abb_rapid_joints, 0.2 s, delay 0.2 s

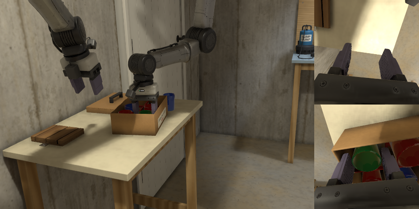R joints 6 3 -72 88 6 -87 -33, 195 78 74, 0 0 -100, 97 24 0, 55. L joints 53 73 -109 125 53 -40 -26, 258 297 214, 1 -31 -95, -100 -3 0, 55. Torso joints 631. Base. Camera -323 1009 426, 43 -85 -29, -90 -44 -5
T_ROB_R: MoveAbsJ [5.7,3.2,-71.5,88.1,6.4,-86.9,-32.5], vmax, fine, tool0;
T_ROB_R: g_MoveTo 54.7;
T_ROB_L: MoveAbsJ [52.9,73.2,-108.6,125.3,52.7,-39.6,-26.0], vmax, fine, tool0;
T_ROB_L: g_MoveTo 55.4;
Set_torso [630.5];
Set_base [0.0,0.0,0.0];

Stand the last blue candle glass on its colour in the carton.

T_ROB_R: MoveAbsJ [5.6,6.5,-70.5,98.1,7.7,-94.3,-32.6], vmax, fine, tool0;
T_ROB_R: g_MoveTo 64.7;
T_ROB_L: MoveAbsJ [52.9,73.1,-108.6,125.3,52.7,-39.6,-25.9], vmax, fine, tool0;
Set_base [0.0,0.1,0.0];
